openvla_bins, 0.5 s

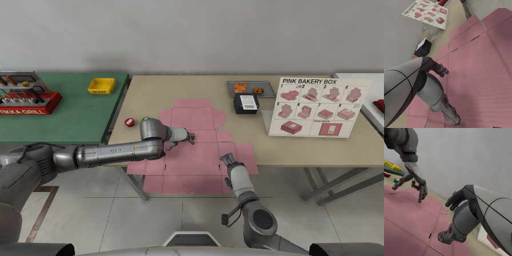R 132 164 656, -15 1 99, -8 -100 0, 67, tips 12 8 134, 25 92 136, 6 90 136, -11 44 71. L -55 85 798, -6 48 87, -91 33 -25, 104, tips 9 10 133, 26 -113 135, 7 -113 135, -11 -44 72. Base. Head 0 52. Camera 730, 0 -62 -79

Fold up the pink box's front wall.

104 160 118 180 118 127 126 129 133 128 128 122 128 128 122 128 128 128 128 158 133 137 142 161 170 255 128 128 128 128 128 128 128 128 128 128 128 128 128 128 128 128 128
